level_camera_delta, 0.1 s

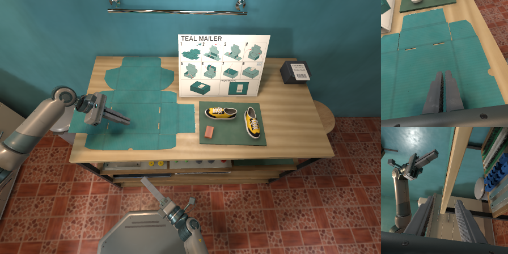R -154 829 158, -72 0 69, 0 100 0, 45. L -258 770 416, 68 73 1, -1 2 -100, 6. Base. Camera 830, 4 89 45, 100 -4 0

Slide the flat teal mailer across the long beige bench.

R500500500 L516532503498496497499 B500500500
